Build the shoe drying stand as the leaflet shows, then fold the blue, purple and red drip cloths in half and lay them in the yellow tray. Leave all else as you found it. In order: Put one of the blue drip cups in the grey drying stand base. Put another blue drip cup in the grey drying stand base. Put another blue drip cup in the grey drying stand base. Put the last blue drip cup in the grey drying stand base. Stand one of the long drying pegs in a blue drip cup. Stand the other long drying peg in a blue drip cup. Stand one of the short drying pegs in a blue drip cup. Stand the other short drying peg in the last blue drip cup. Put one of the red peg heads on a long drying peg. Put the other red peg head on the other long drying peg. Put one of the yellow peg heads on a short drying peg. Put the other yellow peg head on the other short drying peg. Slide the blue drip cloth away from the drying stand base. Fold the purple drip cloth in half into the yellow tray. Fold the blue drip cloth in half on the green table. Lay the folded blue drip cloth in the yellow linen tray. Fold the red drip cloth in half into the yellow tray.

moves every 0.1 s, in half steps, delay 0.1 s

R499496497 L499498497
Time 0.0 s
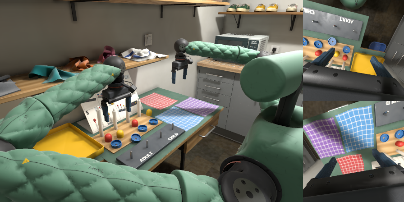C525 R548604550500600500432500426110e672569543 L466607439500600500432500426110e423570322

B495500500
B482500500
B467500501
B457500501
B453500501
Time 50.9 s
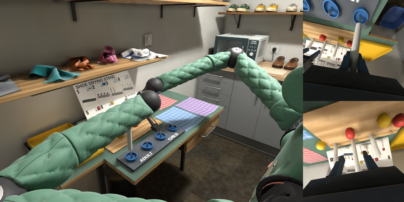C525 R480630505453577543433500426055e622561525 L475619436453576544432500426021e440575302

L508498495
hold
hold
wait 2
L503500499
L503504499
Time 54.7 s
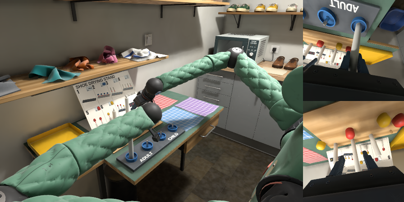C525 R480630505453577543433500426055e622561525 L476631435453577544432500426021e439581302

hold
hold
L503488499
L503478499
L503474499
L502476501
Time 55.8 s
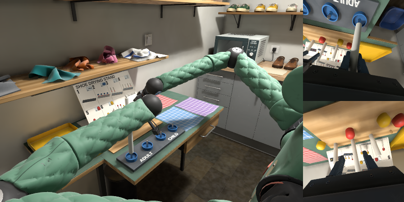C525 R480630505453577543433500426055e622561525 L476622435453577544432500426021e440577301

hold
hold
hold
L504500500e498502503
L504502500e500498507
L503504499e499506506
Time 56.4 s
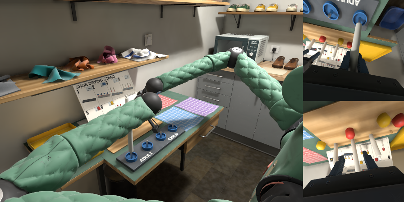C525 R480630505453577543433500426055e622561525 L476621435453577544432500426021e440576301

L503508499
L503516499
L503520499
L503522499
L503524499
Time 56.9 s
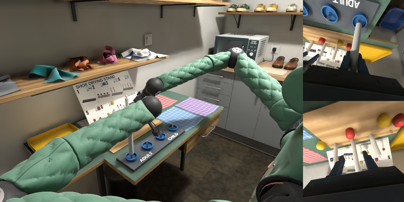C525 R480630505453577543433500426055e622561525 L476625435453577544432500426021e440578302

L503522499
L501518498
L503512499
L503508499
L502506501
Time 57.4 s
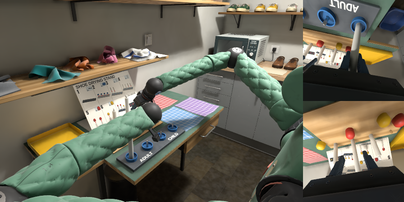C525 R480630505453577543433500426055e622561525 L476631435453577544432500426021e439581302

L502510501
L502514501
L502518501
L500520500
L499524502
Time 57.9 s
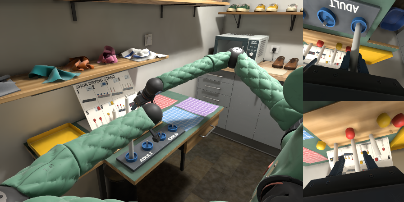C525 R481630505452577543433500426055e622561525 L476631435452576544432500426021e439582303

L499526502
hold
hold
L499522502
L500518500
L502512501
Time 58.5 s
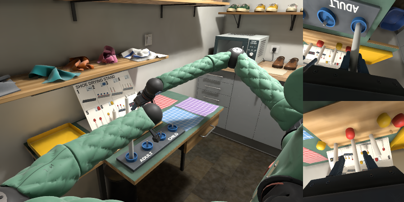C525 R481630505453577543433500426055e622561525 L476631435452576544432500426021e439582302

L502508501
L502504501
L503500499e500498504
L503498499
hold
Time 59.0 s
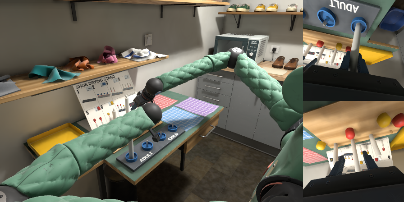C525 R480630505453577543433500426055e622561525 L476631435453577544432500426021e439581302

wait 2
L503498499500500500509
hold
L503496499
hold
L503494499500500500509
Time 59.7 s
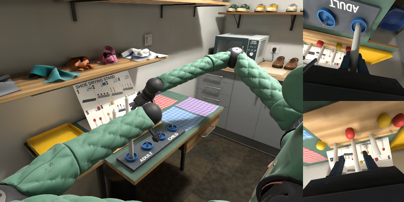C525 R480630505453577543433500426055e622561525 L476631435453577544432500426022e439581302

hold
L503494499500500500509
hold
hold
hold
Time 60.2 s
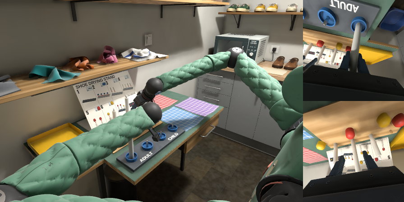C525 R480630505453577543433500426055e622561525 L476631435453577544432500426022e439580302

hold
L503498499500500500490
L503500499
L503502499
L502502501
L502502501
L503504499
L503506499
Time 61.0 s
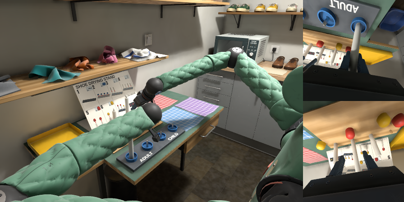C525 R481630505453577543433500426055e622561525 L476631435453577543432500426021e439581302

L502508501
L502508501
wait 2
L502504501
L502500501500500500525
hold
L503498499
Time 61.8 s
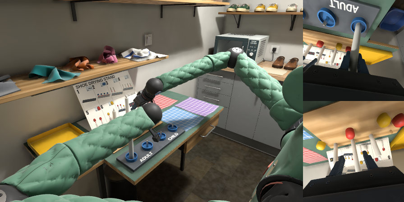C525 R480630505453577543433500426055e622561525 L476631435453577543432500426023e439581303

L503496499
hold
hold
hold
R499498502 L503490499
R494500506500500500497 L503480499
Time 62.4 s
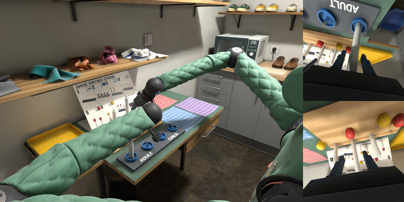C525 R480630505453577543433500426055e622561525 L476631435453577544432500426046e439581302

R489502510 L504464498
R486502515 L508452495500500500503
R482502519 L508440495
R479502520502500501496 L508436495500500500504
R479504520 L508436495e507472500
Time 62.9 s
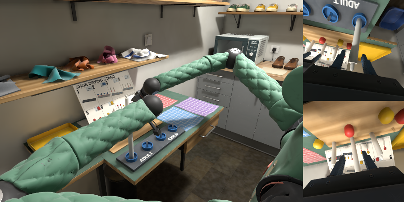C525 R477631508453577543433500426052e620562525 L477621434453576544432500426049e440576301

R480504523 L505438496498500499500e507472500
R480504523 L488454497492500493500
R481504521500500500497 L469476498488500486504
R481504517 L452490499483500481500
R486500512 L445496498480500479500
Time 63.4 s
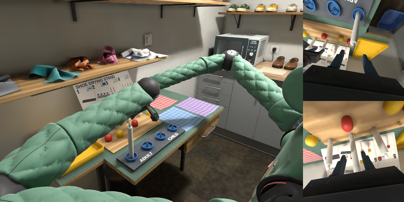C525 R470633514453577543433500426045e616565524 L474609433457581539432500426054e442570299

R489500510 L445496498480500479500
R491500511 L447498499480500479503
R491500511 L448510502478500478500
R490500513499500502497 L446520505479500476500
R489502515 L447528508479498476500e493516535
